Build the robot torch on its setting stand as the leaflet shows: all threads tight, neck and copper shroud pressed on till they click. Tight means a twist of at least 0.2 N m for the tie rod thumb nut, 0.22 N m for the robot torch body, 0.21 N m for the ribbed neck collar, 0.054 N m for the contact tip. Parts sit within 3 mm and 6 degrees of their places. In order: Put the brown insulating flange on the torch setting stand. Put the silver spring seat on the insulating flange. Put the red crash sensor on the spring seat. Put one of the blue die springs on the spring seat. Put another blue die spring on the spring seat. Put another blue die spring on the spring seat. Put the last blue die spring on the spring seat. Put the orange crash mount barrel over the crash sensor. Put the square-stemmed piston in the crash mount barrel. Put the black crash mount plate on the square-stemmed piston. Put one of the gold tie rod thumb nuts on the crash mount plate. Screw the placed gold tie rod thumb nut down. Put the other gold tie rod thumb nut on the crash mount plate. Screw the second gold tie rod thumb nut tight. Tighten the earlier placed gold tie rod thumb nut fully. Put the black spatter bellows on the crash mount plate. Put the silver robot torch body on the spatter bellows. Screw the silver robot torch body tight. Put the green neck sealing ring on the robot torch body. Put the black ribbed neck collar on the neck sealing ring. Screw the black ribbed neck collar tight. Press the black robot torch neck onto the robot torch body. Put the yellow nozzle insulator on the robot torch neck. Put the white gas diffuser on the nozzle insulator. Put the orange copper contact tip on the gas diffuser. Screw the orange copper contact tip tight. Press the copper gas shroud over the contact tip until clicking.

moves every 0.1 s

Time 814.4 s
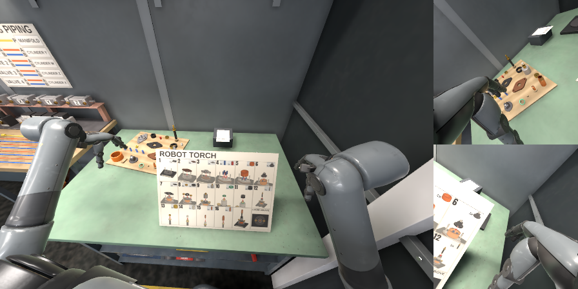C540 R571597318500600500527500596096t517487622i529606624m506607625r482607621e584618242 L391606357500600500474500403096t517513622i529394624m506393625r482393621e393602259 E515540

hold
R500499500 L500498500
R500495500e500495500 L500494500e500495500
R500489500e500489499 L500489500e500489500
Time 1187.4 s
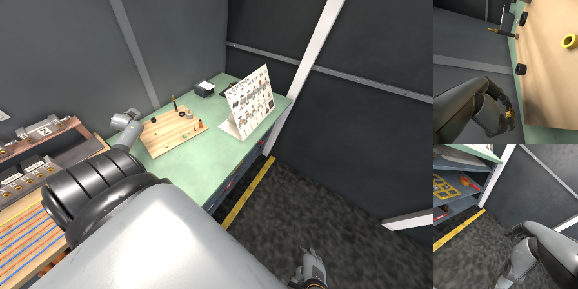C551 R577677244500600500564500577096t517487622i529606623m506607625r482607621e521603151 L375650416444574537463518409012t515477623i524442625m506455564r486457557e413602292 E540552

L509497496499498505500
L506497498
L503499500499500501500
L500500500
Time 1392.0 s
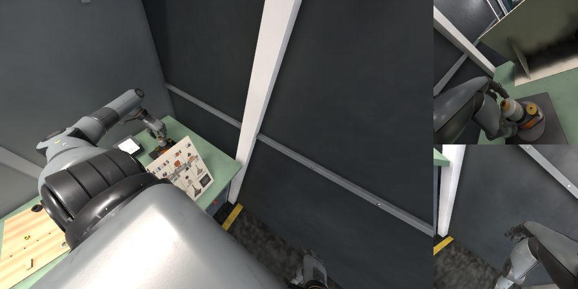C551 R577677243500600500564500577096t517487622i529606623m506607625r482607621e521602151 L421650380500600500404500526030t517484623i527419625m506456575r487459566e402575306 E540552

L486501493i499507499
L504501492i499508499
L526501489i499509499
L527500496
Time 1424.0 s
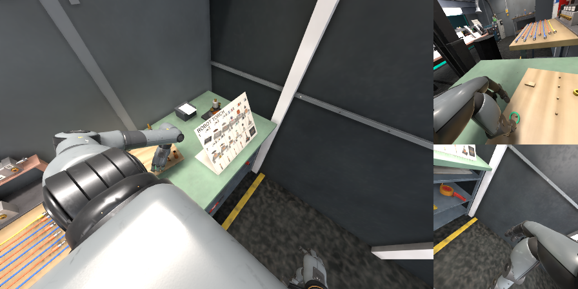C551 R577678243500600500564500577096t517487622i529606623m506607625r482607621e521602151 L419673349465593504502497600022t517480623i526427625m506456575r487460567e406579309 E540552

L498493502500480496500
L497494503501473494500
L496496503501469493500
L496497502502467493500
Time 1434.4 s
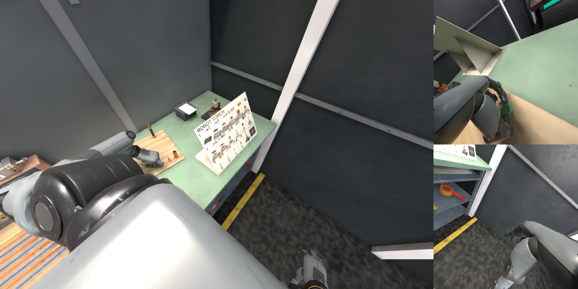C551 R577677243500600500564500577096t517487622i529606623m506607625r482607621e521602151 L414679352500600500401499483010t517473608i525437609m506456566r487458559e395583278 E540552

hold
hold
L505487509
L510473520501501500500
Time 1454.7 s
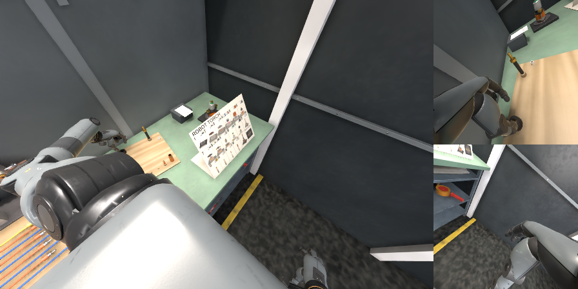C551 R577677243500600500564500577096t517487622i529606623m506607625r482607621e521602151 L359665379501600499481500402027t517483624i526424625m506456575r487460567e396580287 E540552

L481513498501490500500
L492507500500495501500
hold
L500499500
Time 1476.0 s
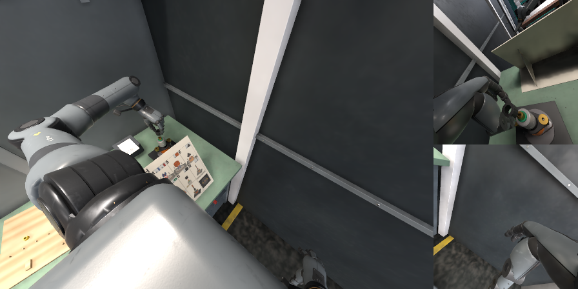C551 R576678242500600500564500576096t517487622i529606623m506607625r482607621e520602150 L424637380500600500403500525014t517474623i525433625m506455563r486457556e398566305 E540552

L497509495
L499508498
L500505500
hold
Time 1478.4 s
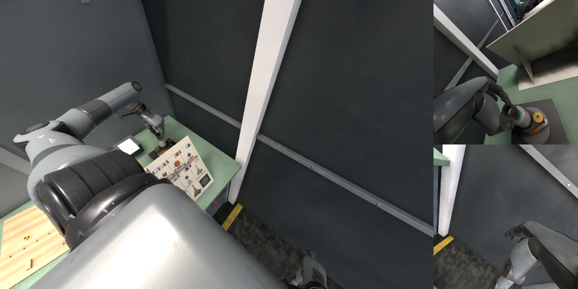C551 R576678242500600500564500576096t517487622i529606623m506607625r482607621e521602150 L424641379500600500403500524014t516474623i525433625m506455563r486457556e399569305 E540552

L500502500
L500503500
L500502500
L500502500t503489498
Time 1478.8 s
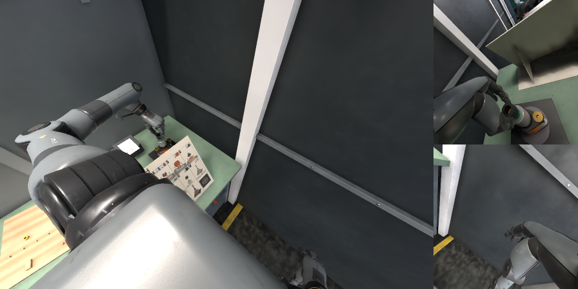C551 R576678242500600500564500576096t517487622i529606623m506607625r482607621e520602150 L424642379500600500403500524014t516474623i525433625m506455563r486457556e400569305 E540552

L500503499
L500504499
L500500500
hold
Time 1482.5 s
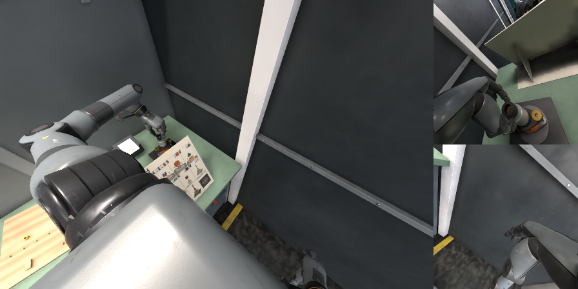C551 R576678242500600500564500576096t517487622i529606623m506607625r482607621e521602150 L423644380500600500403500524021t517480624i526428625m506457574r487460566e400570306 E540552

L491496512
L494497505
L497499496i499506499
L495500491i499507499
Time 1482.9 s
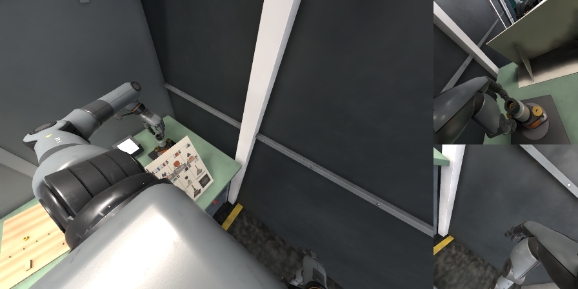C551 R576678242500600500564500576096t517487622i529606623m506607625r482607621e520602150 L421643381500600500403500524023t517480624i526423625m506456575r487460567e401570307 E540552

L492500490i499508499
L490500492i499509499
L493500494i499510499
L510501491i499511499
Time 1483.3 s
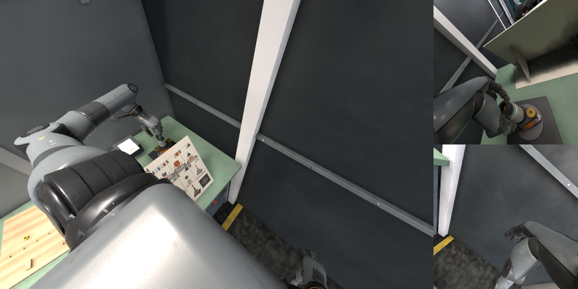C551 R576678242500600500564500576096t517487622i529606623m506607625r482607621e520602150 L419643378500600500403500524022t517480624i526426625m506456575r487460567e399570305 E540552

L526501490i499511498e493494491
L521500497t500499500i500504499e499498500
L508498505i500497501e504502507
L505499509i501495501e506504510
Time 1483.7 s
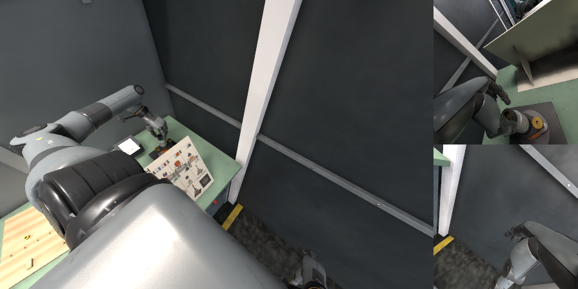C551 R576678242500600500564500576096t517487622i529606623m506607625r482607621e521602150 L426643378499600500403500524023t517483624i525432625m506456575r487460567e399569304 E540552

L507500509t499495499e505502509
L510500507t499494499i500498500
R501500499 L507500506t499493499
L490499509t500490499i500499500
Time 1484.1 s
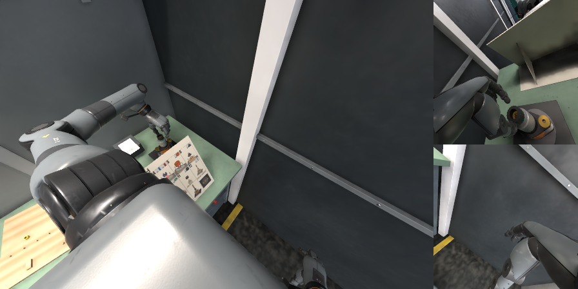C551 R577678242500600500564500576096t517487622i529606623m506607625r482607621e521602150 L428643381500600500403500524023t516482624i526429625m506456575r487460567e401570306 E540552

L475499510t501490499
L480500502t500497500
R499500501 L491501494t500502500
L494501490
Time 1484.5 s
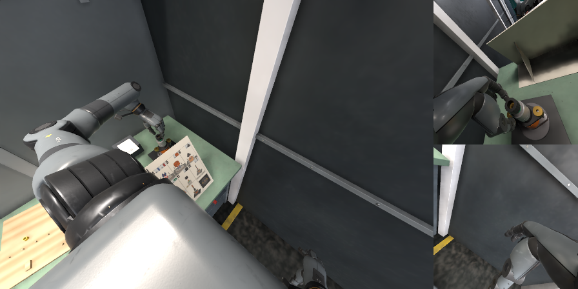C551 R576678242500600500564500576096t517487622i529606623m506607625r482607621e520602150 L421643381500600500403500524021t517477623i526424625m506456575r487460567e401570307 E540552

L492500489t500503500i499505499
L489500492
L493501494i499508499
R499499501 L511501492i499509499
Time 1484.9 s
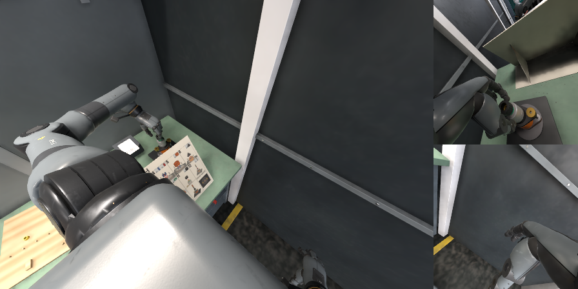C551 R576678242500600500564500576096t517487622i529606623m506607625r482607621e520602150 L419643378500600500403500524022t517479623i526425625m506456575r487460567e399570305 E540552

L526501490i499510499e493495491
R500500500 L521500496i499504500
L509499505i500498500
L505499510t500497500
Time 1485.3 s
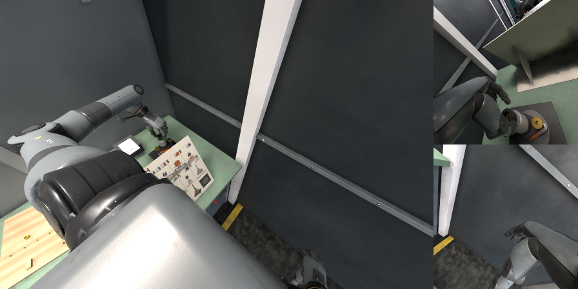C551 R576677243500600500564500576096t517487622i529606623m506607625r482607621e521602150 L426643377499600500403500524023t517483624i526431624m506456575r487460567e398568304 E540552

L507500510i500497500
L510500508t499494500
R501500499 L508500506t499493500
L490499508t499491499
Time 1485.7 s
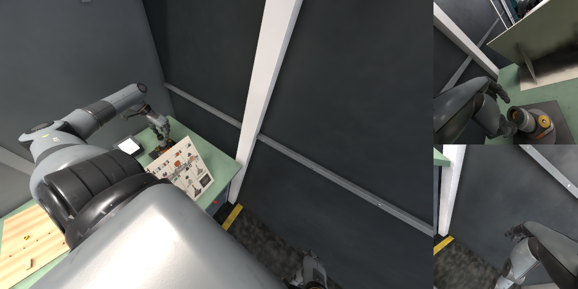C551 R577677242500600500564500576096t517487622i529606623m506607625r482607621e521602150 L428643381500600500403500524024t516483624i526429625m506456575r487460567e400570306 E540552

L474499510t500490499
L479500503t501496499
R499500501 L492501494t501501500
L494501490t501503500
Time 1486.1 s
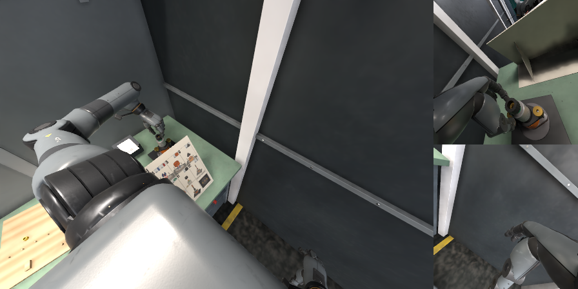C551 R576677242500600500564500576096t517487622i529606623m506607625r482607621e520602150 L421643381500600500403500524020t517477623i526424625m506456575r487460567e401570307 E540552

L492501489
L489501492i500506500e496495496
L493501494i499508500
R499500501 L511501492i499509499
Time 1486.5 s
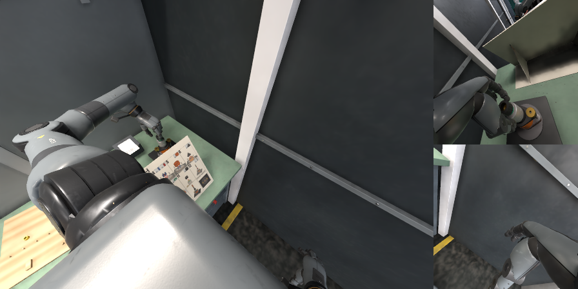C551 R576678242500600500564500576096t517487622i529606623m506607625r482607621e520602150 L419643378500600500403500524021t517479623i526425626m506456575r487460567e399569305 E540552

L527501490i499510499
R500500500 L522500497i500503499
L509499505i500498500
L505499509t499497500i500496500
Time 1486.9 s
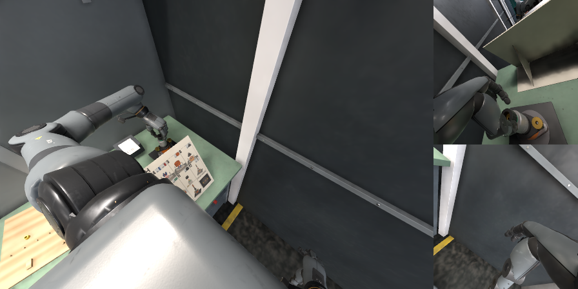C551 R576678242500600500564500576096t517487622i529606623m506607625r482607621e521602151 L426643377499600500403499524023t518483624i526430625m506456575r487460567e398569304 E540552

R501500500 L507500510t498495500
L510500508t498494500
L507499506t498492499
L490499509t499490499
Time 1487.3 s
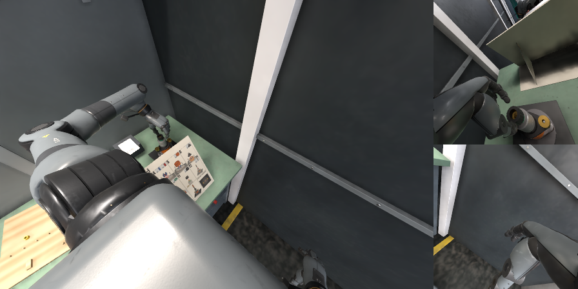C551 R577678242500600500564500576096t517487622i529606623m506607625r482607621e521602150 L428643380500600500403500524024t516483624i526428625m506456575r487460567e400570306 E540552

L475499511t500490499
L480500503t501496500
L491501494t501502500e495494496
L494501489
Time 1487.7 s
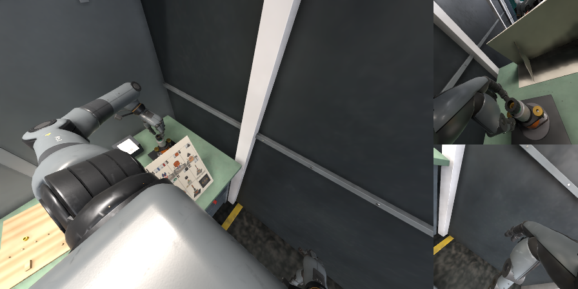C551 R576677242500600500564500576096t517487622i529606623m506607625r482607621e520602150 L421643381500600500403500524020t517477623i526424625m506456575r487460567e401569307 E540552

R499500500 L492500489i500504500
L489501492i499506500
L492501494t500501500i499508499
L511501491i499510499
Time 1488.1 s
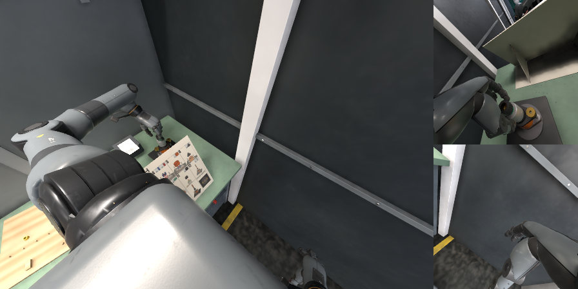C551 R576678242500600500564500576096t517487622i529606623m506607625r482607621e520602150 L419643378500600500403500524022t517479623i526425625m506456575r487460567e399568305 E540552

L527501490i499510499
L521500497i500503500
R501500499 L509499506i500498500
L505499509t500497500i500496500
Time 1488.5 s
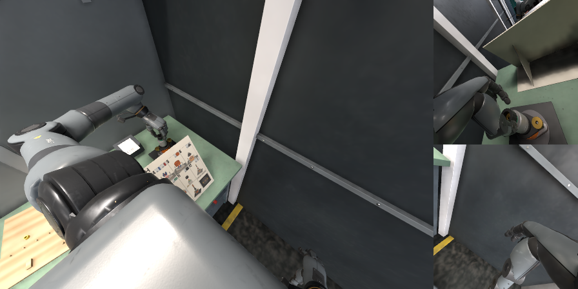C551 R576677242500600500564500576096t517487622i529606623m506607625r482607621e521602151 L426643378499600500403499524023t517483624i526430625m506456575r487460567e398568304 E540552

L507500510t499496500
L510500508t499494500
R501500499 L508499506
L490499508t499490499
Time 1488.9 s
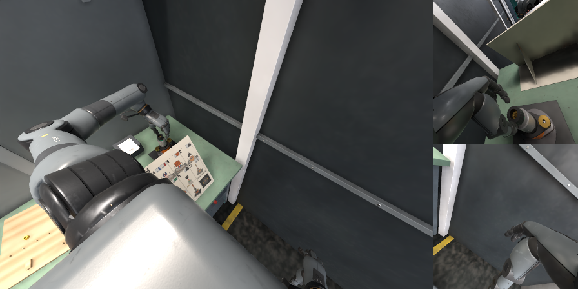C551 R577677242500600500564500576096t517487622i529606623m506607625r482607621e521602150 L428643380500600500403500524024t516483624i526428625m506456575r487460567e400569306 E540552

L474500510t500490499
L479500503t501496499
R499500501 L491500494t501502500e496495498
L494501490
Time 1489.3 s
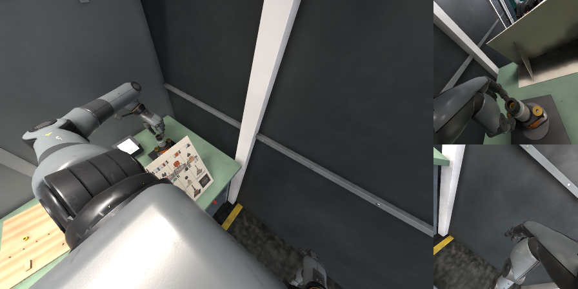C551 R576678242500600500564500576096t517487622i529606623m506607625r482607621e520602150 L421643381500600500403500524021t517477623i526424625m506456575r487460567e401570307 E540552

L492500489i500505500
R500499500 L490501491i500507499
R499499501 L493501494t500501500i499509499
L511501492i499510499
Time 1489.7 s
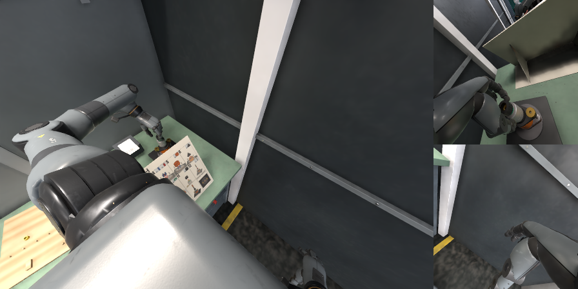C551 R576678243500600500564500576096t517487622i529606623m506607625r482607621e520602151 L419644378500600500403500524021t517479623i526425625m506456575r487460567e399568305 E540552

L526501490i499510499
L521500497i500503500
R501500499 L509499505i500497500
R501500499 L506499509
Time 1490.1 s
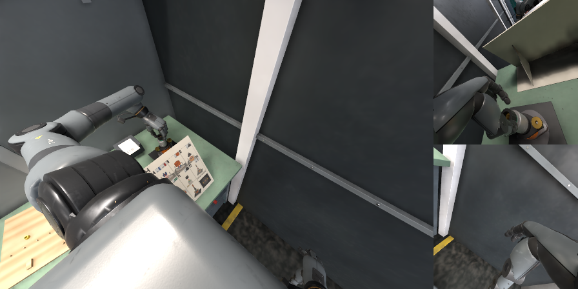C551 R576678243500600500564500576096t517487622i529606623m506607625r482607621e520602151 L426644377499600500403499524023t518483624i526430625m506456575r487460567e398568304 E540552

L508499510t498496500i500497500
L510500508t498494500
L511499505
R501501499 L509499502t499490499
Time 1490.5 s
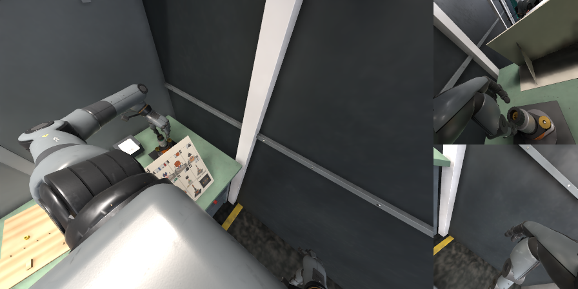C551 R577678242500600500564500576096t517487622i529606623m506607625r482607621e521602150 L429644380499600500403500524027t515486624i526429625m506456575r487460567e400569306 E540552

Lt501489499
L502500498t502488498e500498503
L500500497t503488498
Lt504489498
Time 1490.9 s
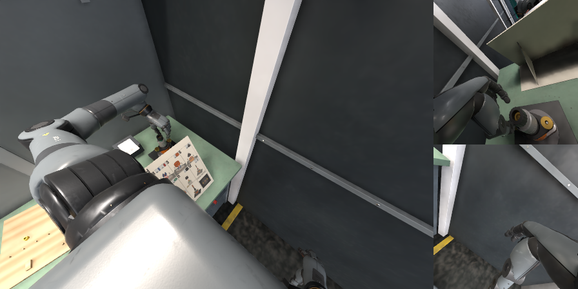C551 R577678242500600500564500576096t517487622i529606623m506607625r482607621e521602150 L429644380499600500403499525022t513481623i526428625m506456575r487460567e401569306 E540552

R501500500 Lt505490499
Lt506490499
L498499499t507491499
L489499502t507491499
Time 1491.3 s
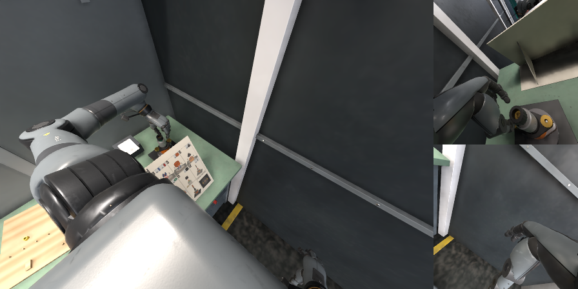C551 R577678242500600500564500576096t517487622i529606623m506607625r482607621e521602150 L428644381500600500403500525018t515477623i526428625m506456575r487460567e401569306 E540552

L485499502t507492499
L490499500
Lt504500500
L498500498t502502501
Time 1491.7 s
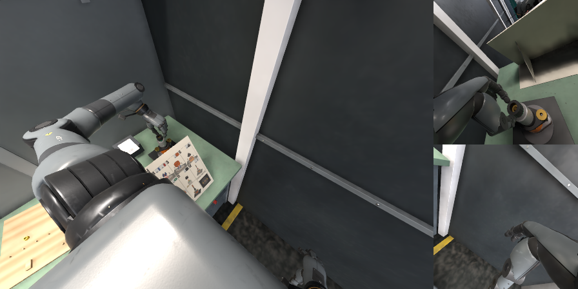C551 R577678242500600500564500576096t517487622i529606623m506607625r482607621e521602150 L425644382500600500403500525013t520472623i526428625m506456575r487460567e401569308 E540552

L500500499t501503501
Lt500503501
Lt499503500
L496500501t499503500
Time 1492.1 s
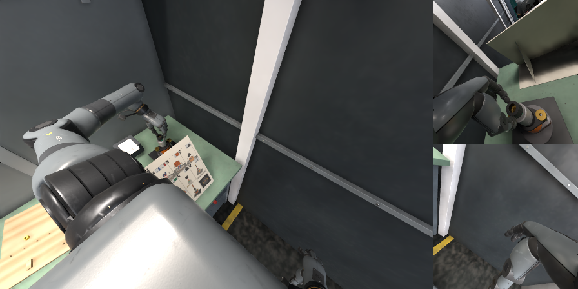C551 R576678242500600500564500576096t517487622i529606623m506607625r482607621e521602150 L425644382500600500403500524018t519476623i526428625m506456575r487460567e401569308 E540552

L488500503t498503500
L487500501t498502500
L493500496
L495500491t499501500
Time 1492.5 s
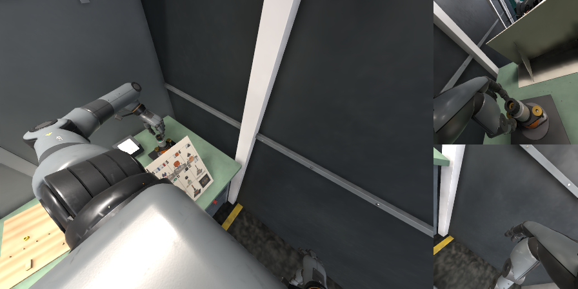C551 R576678242500600500564500576096t517487622i529606623m506607625r482607621e520602150 L421644381500600500403500524023t518479623i526423625m506456575r487460567e401570308 E540552

L494500490i499507499
L492500492i499508499
L490500494i499509499
L499501494i499510499
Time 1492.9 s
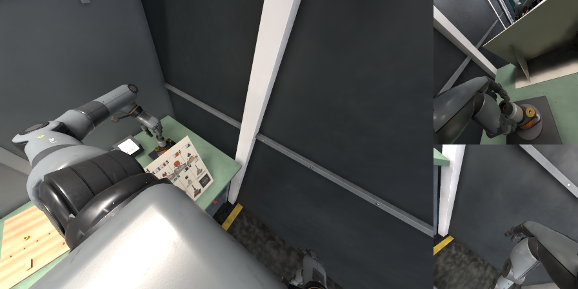C551 R576678242500600500564500576096t517487622i529606623m506607625r482607621e520602150 L418644378500600500403500524022t517479623i526425625m506456575r487460567e399569305 E540552

L519501491i499510499e494495494
L526500492i499507499e495494496
L516499499i500499500
L506499506i500496501
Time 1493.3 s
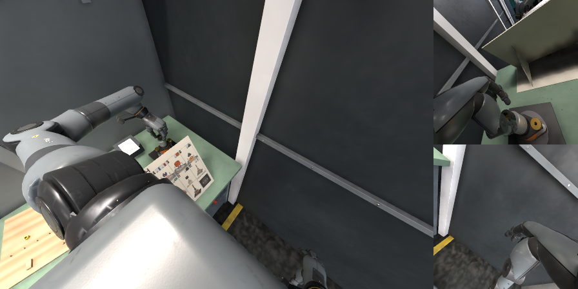C551 R577678242500600500564500576096t517487622i529606623m506607625r482607621e521602150 L426644376499600500403499524022t518482624i525432624m506456575r487460567e398567303 E540552

R500500500 L505499510t499497500i500495501
L508500510
L511500507t497494499
L503500507t497492499
